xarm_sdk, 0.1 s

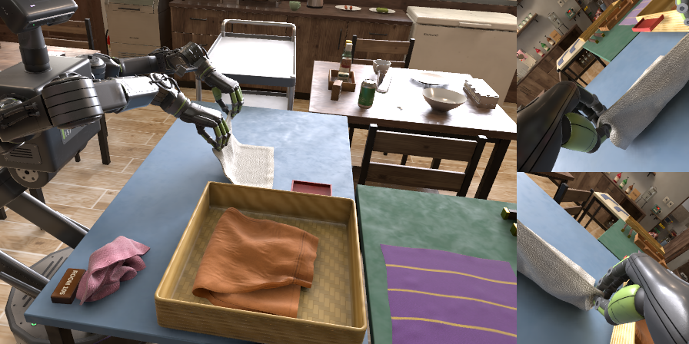R 512 -4 129, 26 5 -96, 95 17 26, 0, tips 17 43 122, 21 57 125, 4 58 125, -12 53 122, -28 55 109. L 509 219 128, 24 -6 -97, -93 27 -25, 0, tips 15 -43 122, 21 -58 125, 4 -57 124, -12 -54 122, -28 -57 109. Base. Camera 733 -1009 667, -8 85 -52, 99 13 5
right.set_servo_cartesian([511.9, -3.6, 128.9, 164.7, -0.2, 99.9])
right.set_gripper_position(0)
right.move_thumb(17.2, 42.8, 121.8)
right.move_index(21.1, 57.4, 125.1)
right.move_middle(4.3, 57.9, 124.6)
right.move_ring(-12.2, 53.2, 121.8)
right.move_little(-27.9, 54.5, 109.3)
left.set_servo_cartesian([509.0, 219.2, 127.6, -165.5, 0.3, -106.0])
left.set_gripper_position(0)
left.move_thumb(14.9, -43.5, 121.7)
left.move_index(21.1, -57.8, 124.5)
left.move_middle(3.7, -56.9, 124.1)
left.move_ring(-12.3, -54.5, 121.5)
left.move_little(-27.8, -56.5, 109.2)
base.move(0.0, 0.0, 0.0)

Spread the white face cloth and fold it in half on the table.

right.set_servo_cartesian([516.0, -4.0, 128.8, 165.1, -0.2, 100.0])
right.move_thumb(17.0, 52.3, 118.0)
right.move_index(20.6, 49.1, 122.0)
right.move_middle(4.7, 54.7, 123.7)
right.move_ring(-12.2, 53.1, 121.8)
left.set_servo_cartesian([512.4, 218.8, 127.3, -165.7, 0.4, -106.0])
left.move_thumb(16.7, -51.5, 118.5)
left.move_index(20.3, -52.3, 122.3)
left.move_middle(4.1, -55.1, 123.1)
left.move_ring(-12.3, -54.4, 121.5)
